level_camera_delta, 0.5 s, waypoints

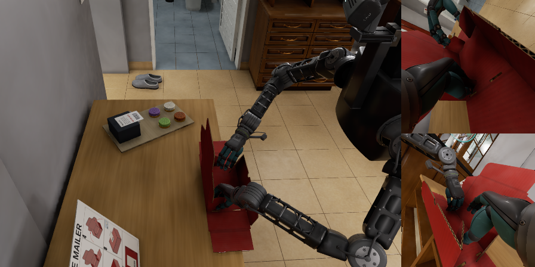R 157 948 882, -32 81 -49, -45 -59 -67, 70, tips 15 5 124, 21 89 125, 4 89 126, -12 90 122. L 112 999 724, -43 90 -8, 22 3 -97, 0, tips 15 -41 123, 19 -53 125, 4 -51 124, -12 -49 120. Base. Camera 1017, 3 66 75, 100 -5 0

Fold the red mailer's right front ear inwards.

R482501536500517500501t501499501m500500500r500500500 L508526497498500496500t505468483i500519491m501509496r500503499 B500500500
